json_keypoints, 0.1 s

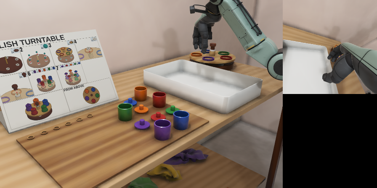R 546 39 976, -1 -2 -100, 77 -63 1, 60, tips 19 17 149, 31 96 150, 8 96 150, -14 48 80. Base. Camera -123 1044 1245, 67 -64 -38, -69 -72 -1
{"arm": {"points": [547.0, 41.3, 1096.3, 515.2, 64.4, 976.0, 577.3, 13.5, 976.6], "thumb": [19.3, 16.6, 148.6], "index": [31.2, 95.9, 149.9], "middle": [8.2, 96.1, 149.8], "ring": [-13.5, 48.2, 79.7]}, "base": [0.0, 0.0, 0.000]}

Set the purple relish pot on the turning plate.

{"arm": {"points": [526.3, 92.6, 1095.8, 489.4, 110.7, 976.2, 560.2, 73.1, 975.5], "thumb": [19.4, 16.4, 148.7], "index": [31.2, 96.1, 150.0], "middle": [8.1, 96.2, 149.8], "ring": [-13.5, 48.2, 79.8]}}
